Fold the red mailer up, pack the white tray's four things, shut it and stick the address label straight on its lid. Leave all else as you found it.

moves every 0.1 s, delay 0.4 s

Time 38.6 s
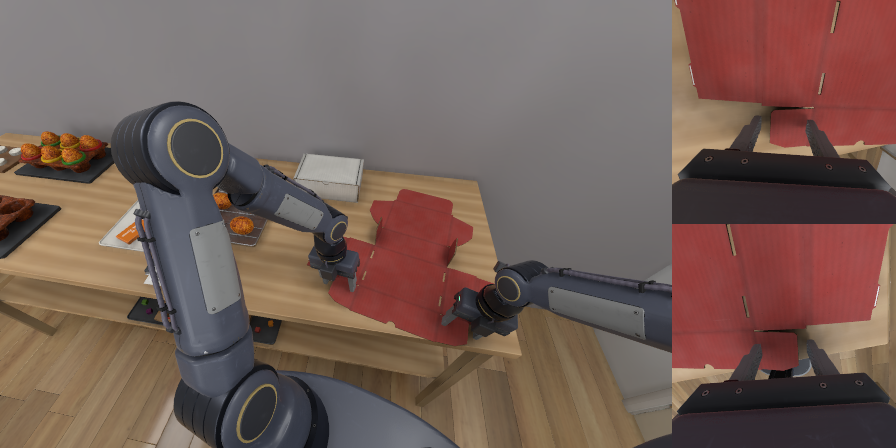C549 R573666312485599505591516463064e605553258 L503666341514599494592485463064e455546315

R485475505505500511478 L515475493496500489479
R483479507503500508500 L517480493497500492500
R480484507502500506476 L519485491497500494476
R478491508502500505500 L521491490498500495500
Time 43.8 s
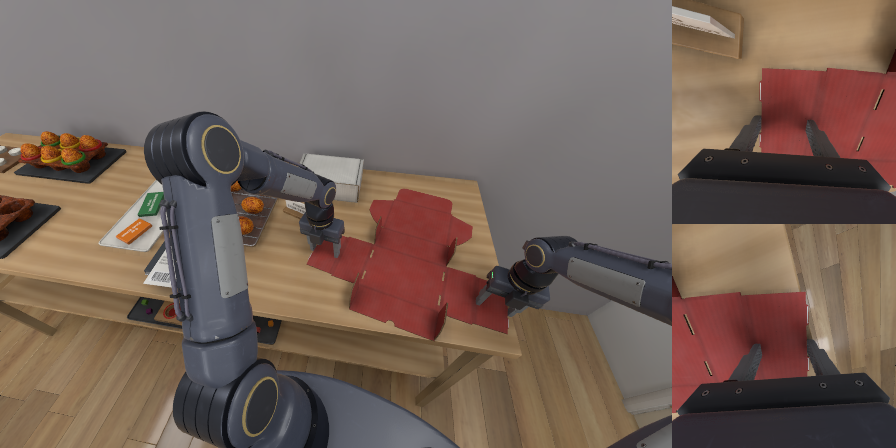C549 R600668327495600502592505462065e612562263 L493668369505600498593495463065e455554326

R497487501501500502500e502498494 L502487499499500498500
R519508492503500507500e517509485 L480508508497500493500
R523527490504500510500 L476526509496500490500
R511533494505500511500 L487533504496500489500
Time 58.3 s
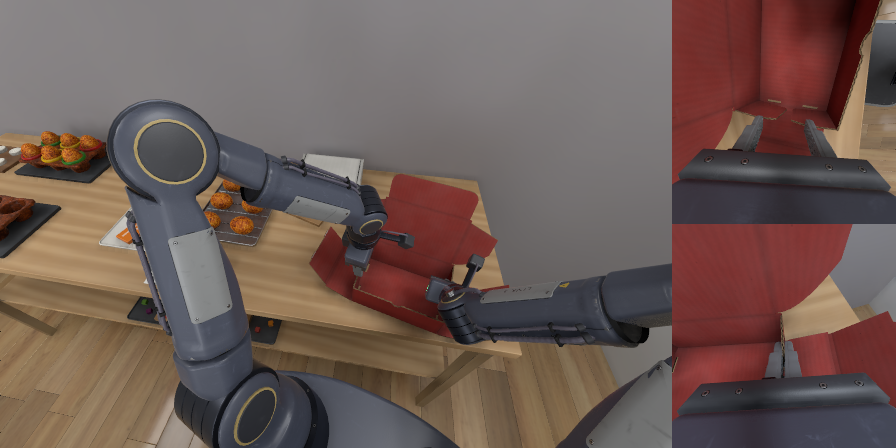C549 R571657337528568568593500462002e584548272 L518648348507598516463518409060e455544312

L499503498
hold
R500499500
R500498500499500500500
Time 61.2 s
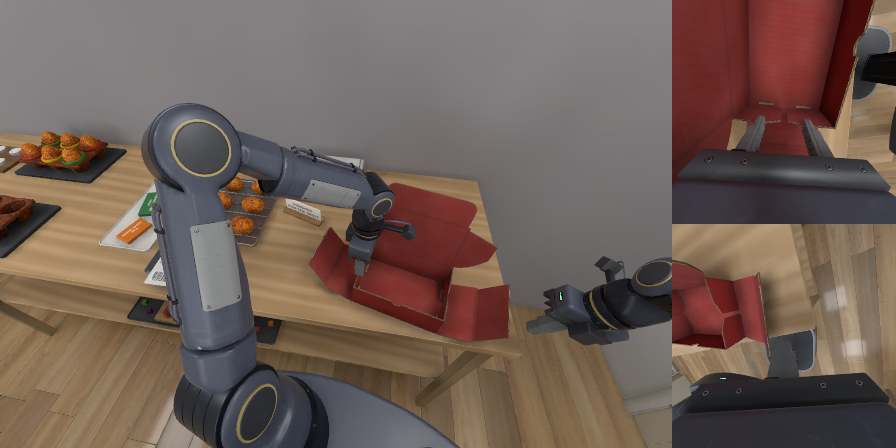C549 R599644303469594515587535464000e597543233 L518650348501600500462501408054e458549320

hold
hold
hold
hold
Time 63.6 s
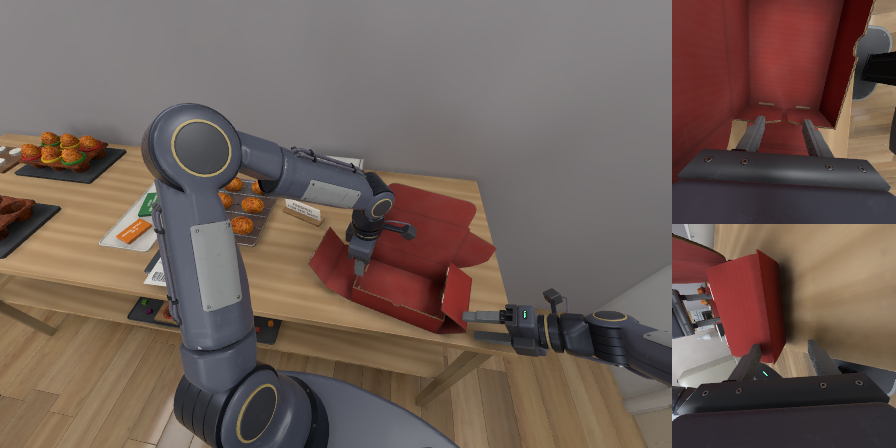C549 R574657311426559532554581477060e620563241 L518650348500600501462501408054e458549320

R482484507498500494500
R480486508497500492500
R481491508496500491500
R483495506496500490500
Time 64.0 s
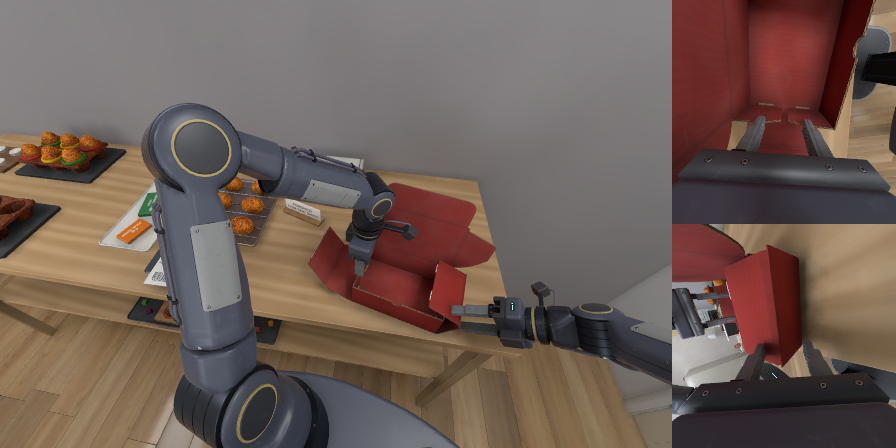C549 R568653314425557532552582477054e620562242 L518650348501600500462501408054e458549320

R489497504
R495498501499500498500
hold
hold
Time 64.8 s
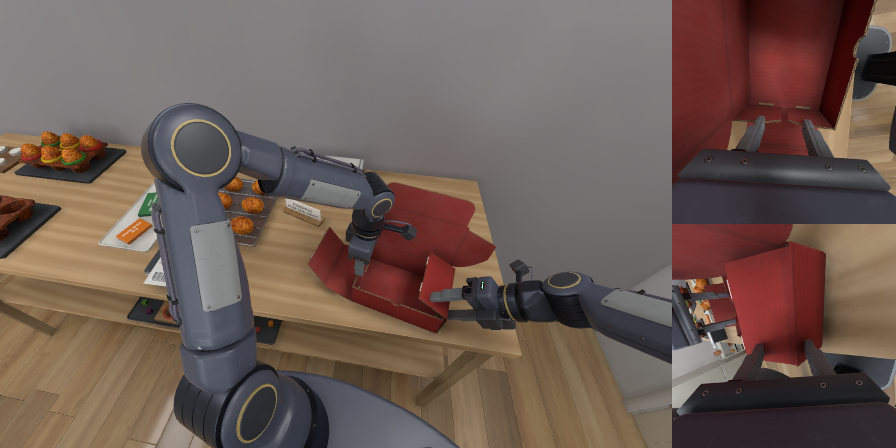C549 R558647318435571528565571472058e608552246 L518650348501600500462501408054e458549319

R499501499
hold
hold
hold
R497506500497500493500
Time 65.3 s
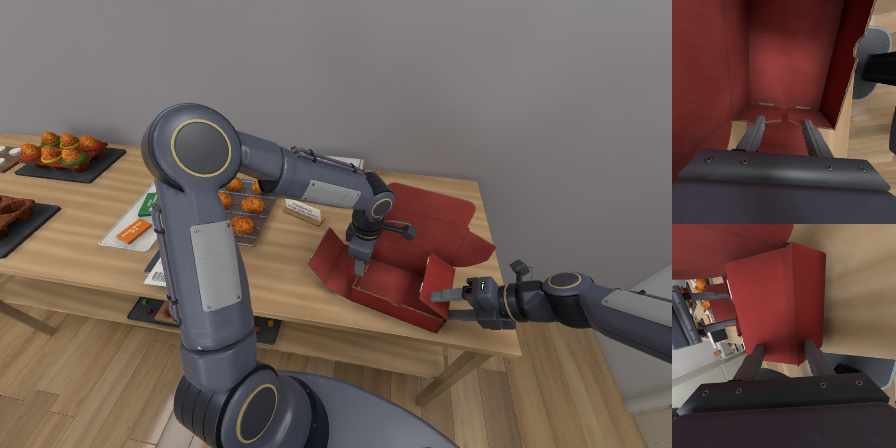C549 R558648318435570528565571472058e608552246 L518650348501600500462501408054e458549319

R495512501494500486500
R494513501492500482500
R496513501492500482500
R496514501493500483500
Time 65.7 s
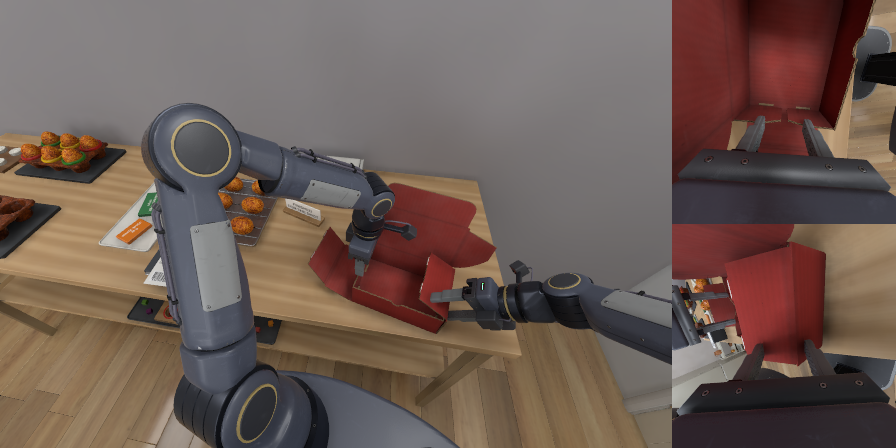C549 R558649318437573527567568471058e607551247 L518650348501600500462501408054e458549320

R497515500493500482494
R499516499493500482500
R502515499493500483479
R505513497491500483500
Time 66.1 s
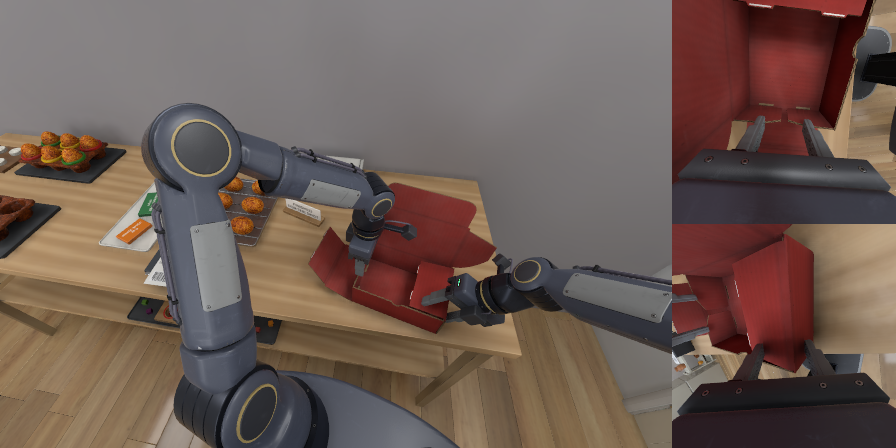C549 R557654319455587519580549465058e599547253 L518650348501600500462501408054e458549320

R505509497489500484484
R502507496486500489500
R501506495483499493497
R501503493481500497500
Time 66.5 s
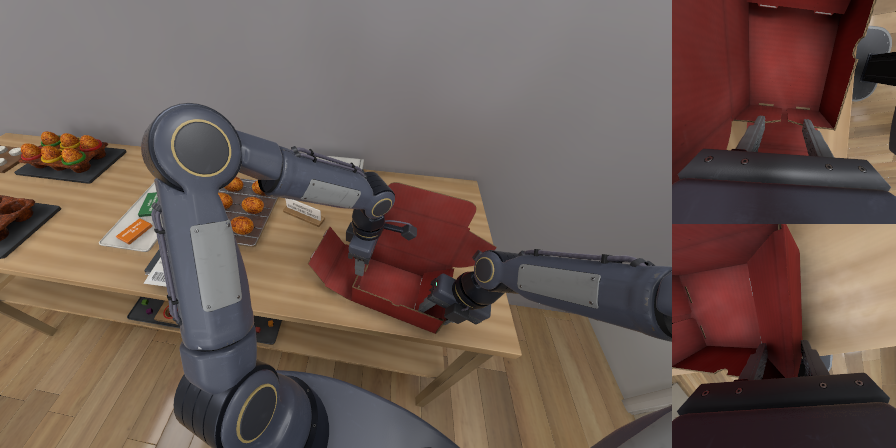C549 R557660318479597508590522461041e587544262 L518650348501600500462501408054e458549320

R500501493481500501478
R501500493481501504500
R501501493481501504500
R500502494487500503500
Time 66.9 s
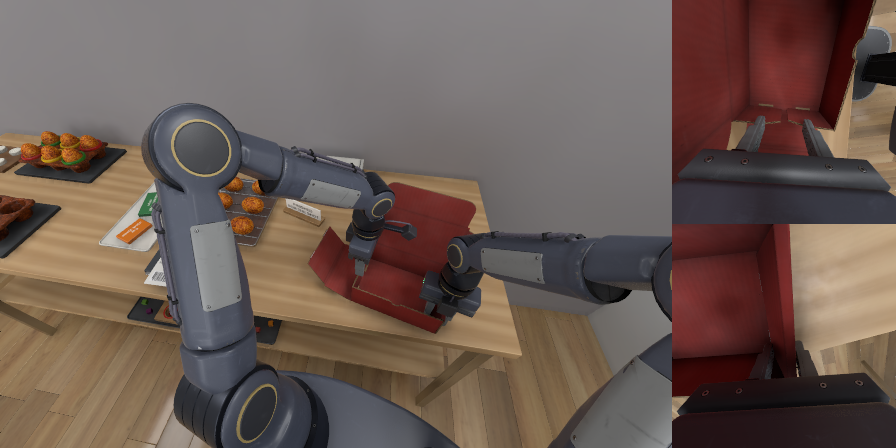C549 R559662317495599487592499460029e578546272 L518650348501600500462501408054e458549319

R501501496494500502500
R502501496498500502500
R503501497500500503497
hold
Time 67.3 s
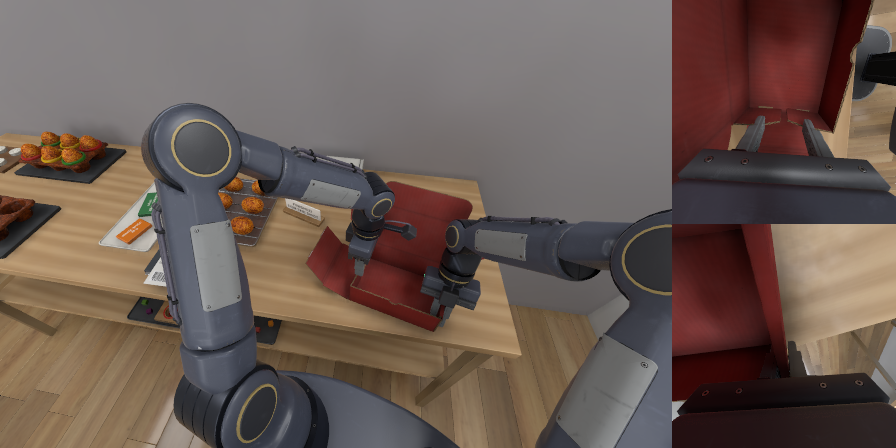C549 R559662315489593464591496460011e579552281 L518650348501600501462501408054e458549319

R502501497499500501500
hold
hold
hold
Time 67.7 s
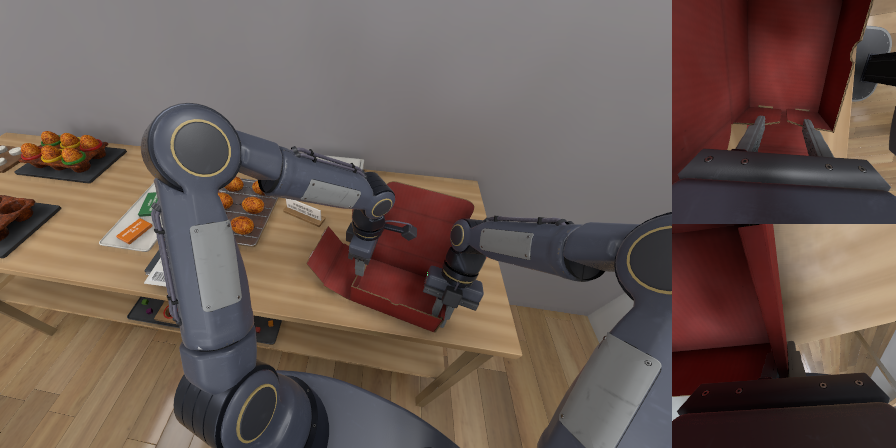C549 R560662314484592464592500460009e582553281 L518650348501600500462501408054e458548319

hold
R500506498
R499511498498501501500
R498515497496501502500
R498516496495501503500
R498515495495501503503
R498515495495502503497 L499501499
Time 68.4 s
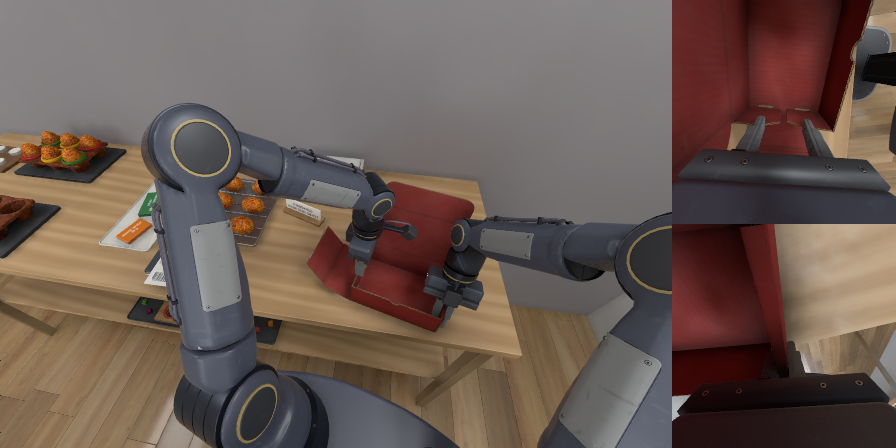C549 R560662315485592463592500461009e581554282 L518650348501600501462501408054e459549320

R498515495 L497492499
L494480498499498500460
R498510495496501502500 L492472500497492499460
R499507496498501502500 L490473501495485498460
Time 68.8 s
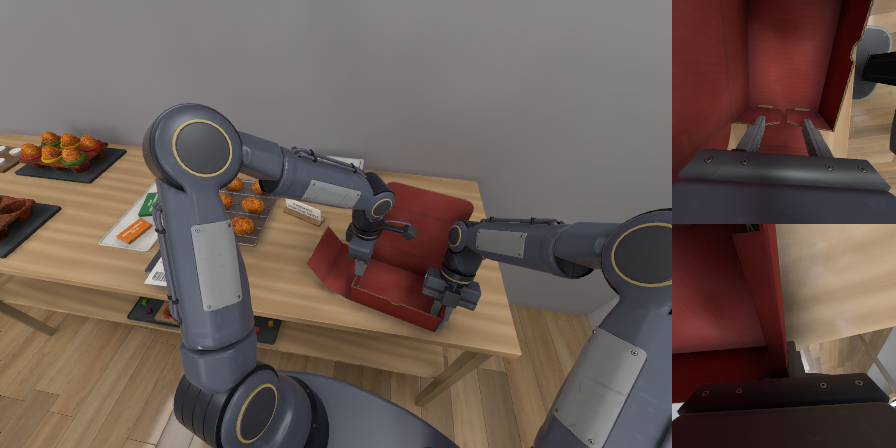C549 R560665315484590460592499462009e582556285 L518650348501600501462501408054e459549320

L485477501494482498500
R498506496 L479482501494481498500
L474489503494482498500
L472495504494482498460
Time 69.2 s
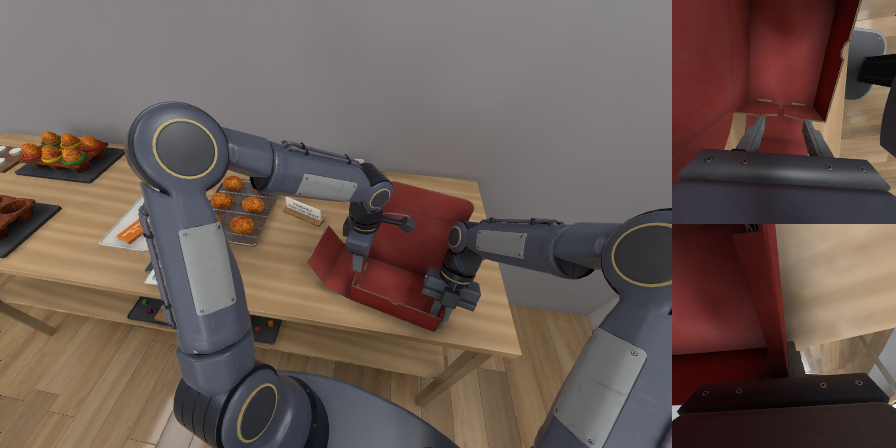C549 R560665315484591462592499461009e582555284 L515642348502600497470498405054e454546315

L471498504494481497467
L472499504494482497500
L472500504494482498500
L472500504494482498500
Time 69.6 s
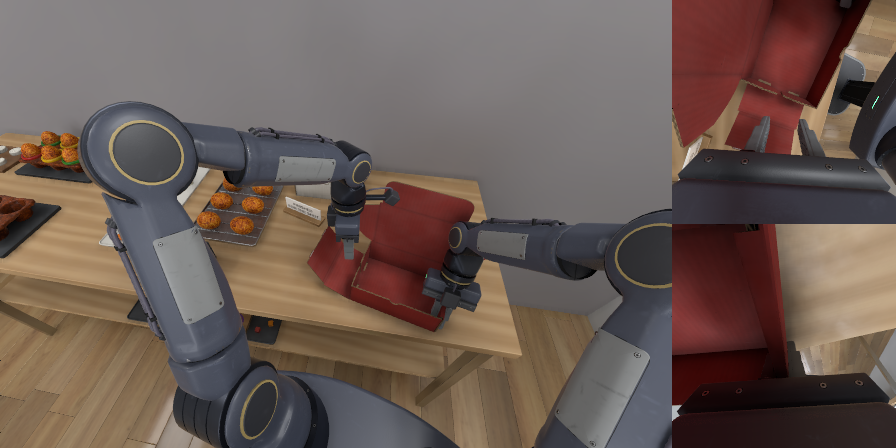C549 R560665315484591462592500461009e582555284 L507636349506599491493491401033e449544310

L471500504494481498500
L471500504494482498500
L472501504494482498500
L473504504494481497500
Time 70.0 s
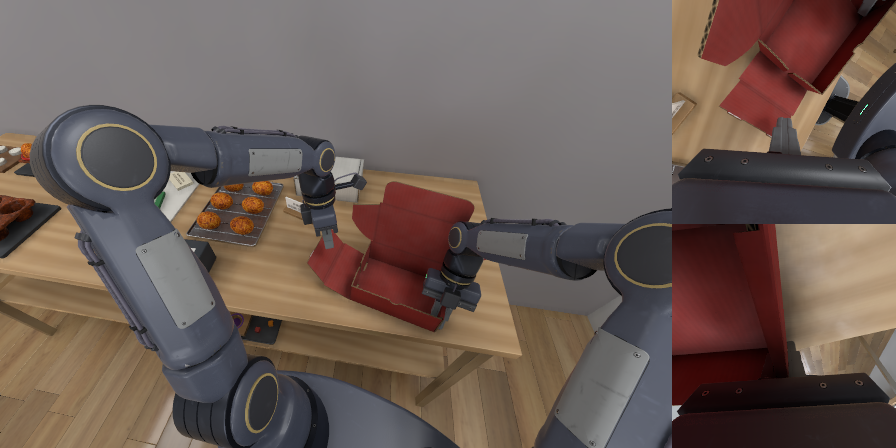C549 R560665314484591462592500461009e582555284 L495635351513598484519482404000e443543306

L476511503494481497500
L481518502494482498500
L489524501494482498500
L496527500494482498500
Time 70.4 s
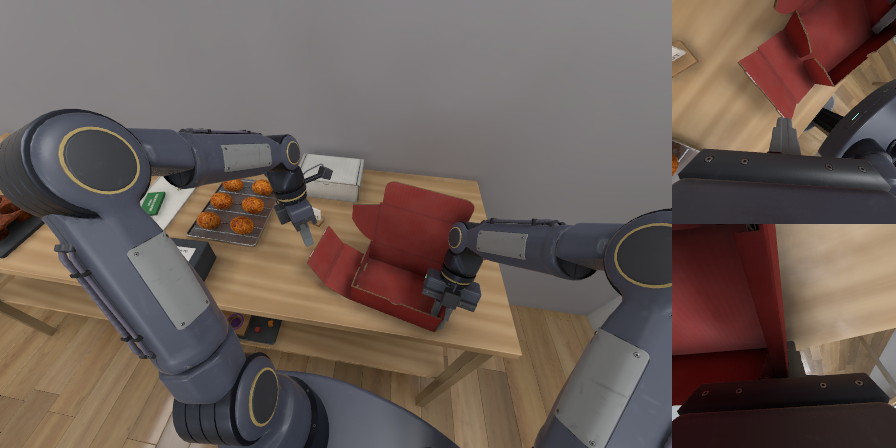C549 R560665314484591462592500461009e582555284 L483636353521596480544473414000e439543303

L500529498494481498500
L502528498494481497500
L503528498494482497500e493512515
L504527497494483497540
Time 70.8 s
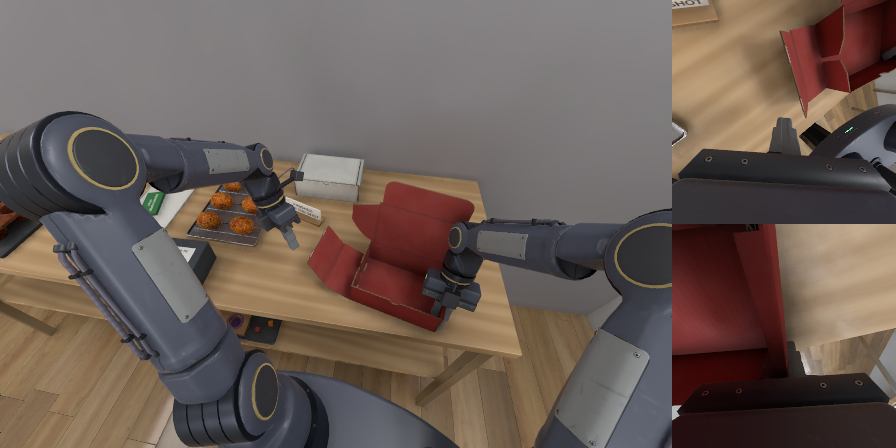C549 R560665314484591462592500461009e582555284 L475643354531593479564463432000e437544305

L513516493494489493540
L522504490494496488540
L528495488494500485540
L529490487494500485540
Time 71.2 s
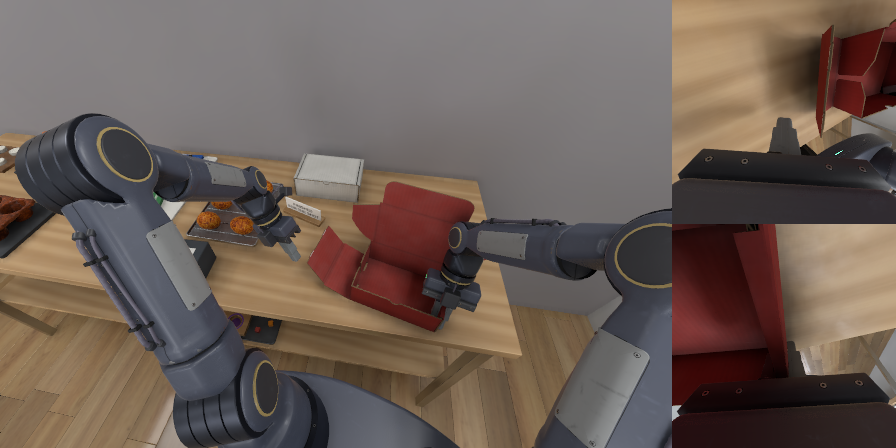C549 R560665314484591462592500461009e582555283 L475657354541589480579454459000e434550313

L528491487494500485540
L527494487494500486540
L525500488495500489535
L523504489496500491508
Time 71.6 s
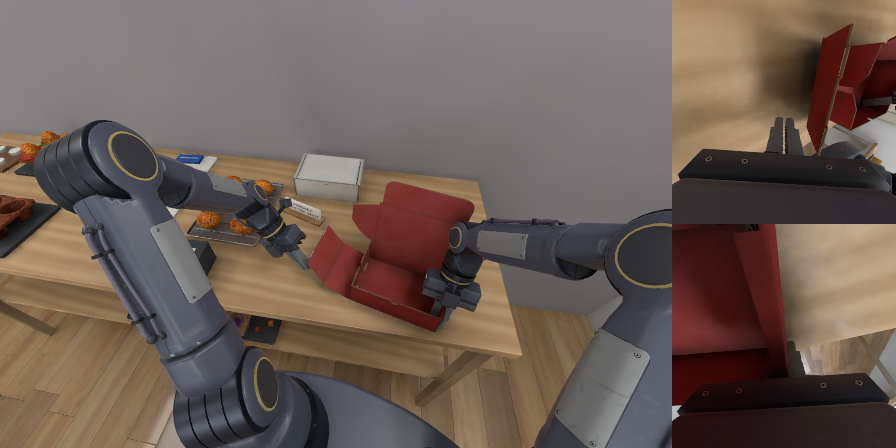C549 R560665314484591462592500461009e582555283 L485658350557578476572438469018e432554316

L522503489497501493500
L521500490498501495480
L520495490499500497500
L517491492500500499484
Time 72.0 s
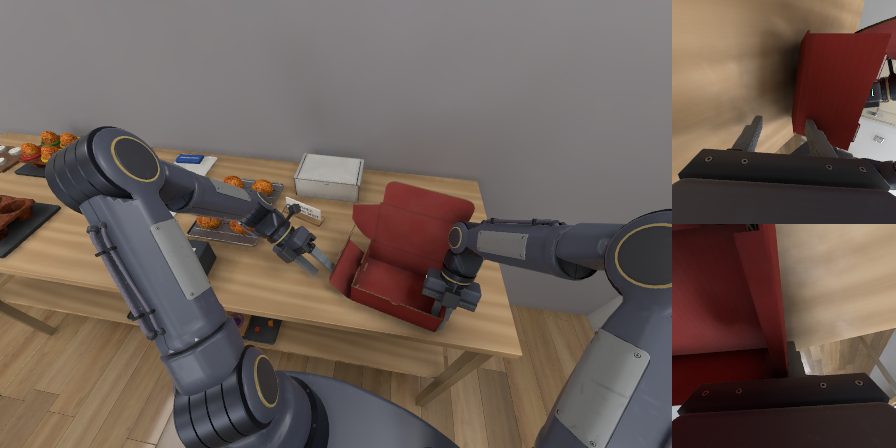C549 R560665314484591462592500461009e582555283 L494656346569566471560425474068e430557319

L516486492
L517484492501501503503
L517485491502500506500
L519487491504500508500
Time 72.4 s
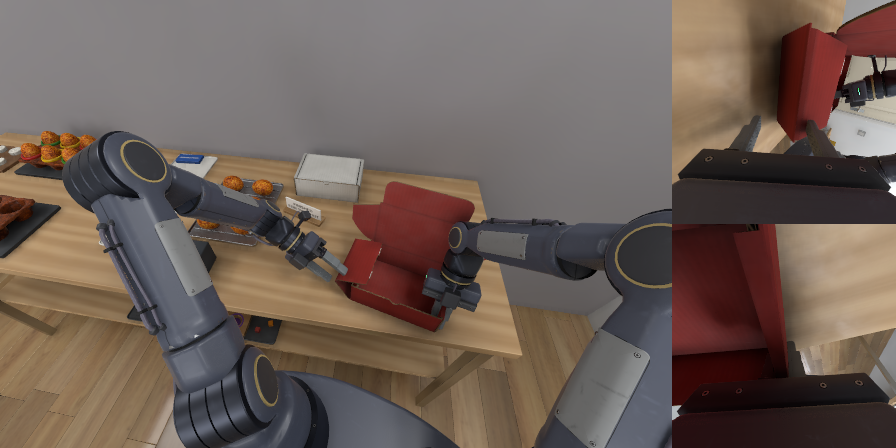C549 R560665314484591462592500461009e582555283 L503655342576557468553418478055e430559322

L519491491505500509500
L517495492504500510500
L510497495503500506500
L504499498501500502500
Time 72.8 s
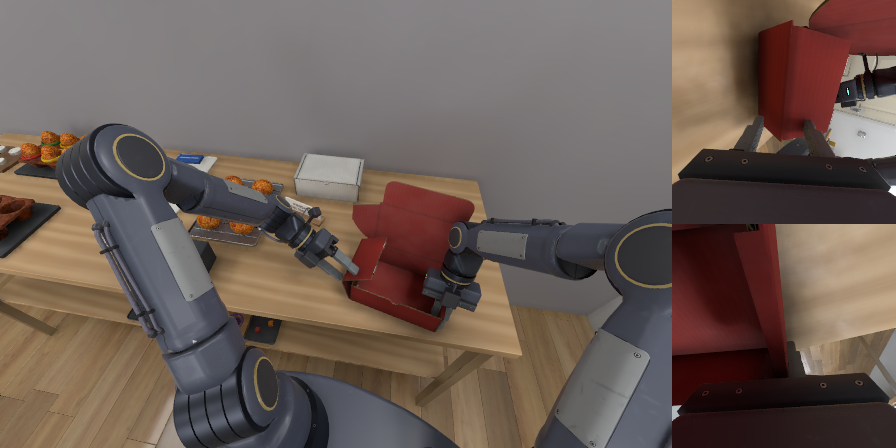C549 R560665314484591462592500461009e582555283 L510650339573561469556420476058e433555319

hold
hold
hold
hold
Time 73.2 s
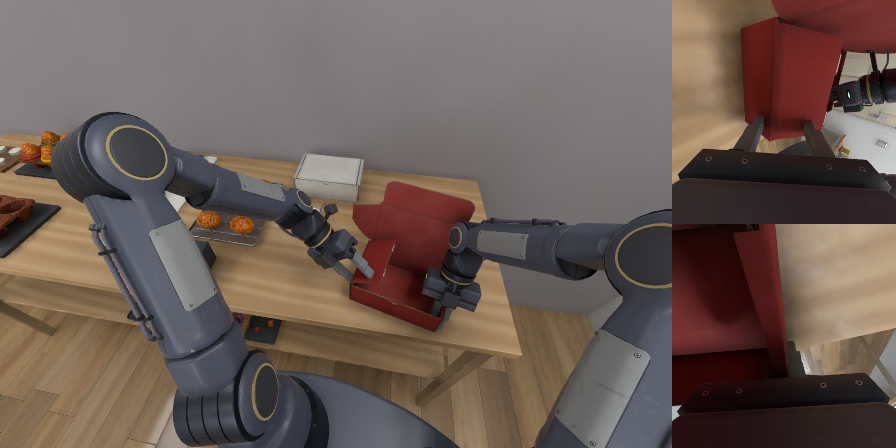C549 R560665315484591462592500461009e582555283 L516647336565571472565429472058e438549315

hold
L501501499
hold
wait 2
L502506498503500508500
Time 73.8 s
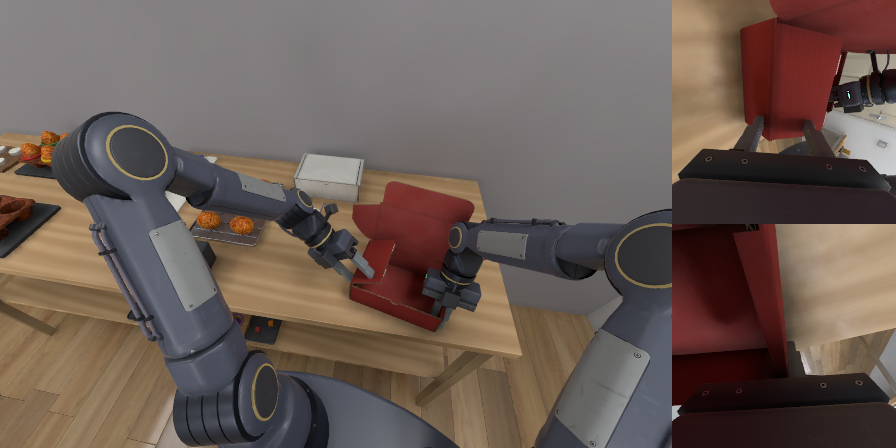C549 R560665314484591462592500461009e582555283 L516647336565571472565429472058e439549315

L503511497506500515500
L504513497508500517500
L504514497508500517500
L503514498507500517500
